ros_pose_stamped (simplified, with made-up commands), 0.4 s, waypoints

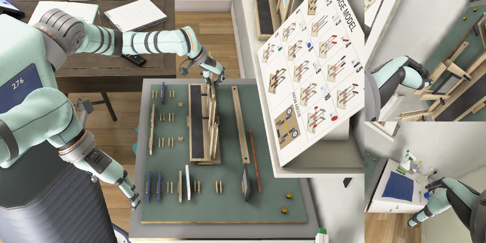R 430 -54 453, 0 0 -100, 100 0 0, 81, tips 13 -10 103, 18 89 104, 3 90 105. L 337 538 210, -5 9 -99, -87 -49 0, 3, tips 13 -32 104, 17 -47 105, 4 -47 106. Base. Camera 746 -316 1106, -34 56 -76, 85 53 0
right_pose: {position: {x: 0.4305, y: -0.0543, z: 0.4534}, orientation: {x: 0.707, y: 0.707, z: 0.001, w: 0.001}}
right_gripper: {position: 0.0806}
right_thumb: {thumb_x: 0.0126, thumb_y: -0.0103, thumb_z: 0.1033}
right_index: {index_x: 0.0178, index_y: 0.0890, index_z: 0.1043}
right_middle: {middle_x: 0.0034, middle_y: 0.0896, middle_z: 0.1053}
left_pose: {position: {x: 0.3374, y: 0.5382, z: 0.2097}, orientation: {x: -0.862, y: 0.505, z: 0.044, w: 0.024}}
left_gripper: {position: 0.0025}
left_thumb: {thumb_x: 0.0131, thumb_y: -0.0319, thumb_z: 0.1044}
left_index: {index_x: 0.0172, index_y: -0.0471, index_z: 0.1051}
left_middle: {middle_x: 0.0040, middle_y: -0.0470, middle_z: 0.1057}
base: {forward: 0.0000, left: 0.0000, turn_left: 0.000}

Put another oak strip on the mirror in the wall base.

left_pose: {position: {x: 0.3374, y: 0.5380, z: 0.1973}, orientation: {x: -0.862, y: 0.505, z: 0.025, w: 0.016}}
left_gripper: {position: 0.0000}
left_thumb: {thumb_x: 0.0138, thumb_y: -0.0458, thumb_z: 0.0995}
left_index: {index_x: 0.0168, index_y: -0.0379, index_z: 0.1014}
left_middle: {middle_x: 0.0041, middle_y: -0.0414, middle_z: 0.1033}
base: {forward: 0.0001, left: -0.0001, turn_left: 0.000}
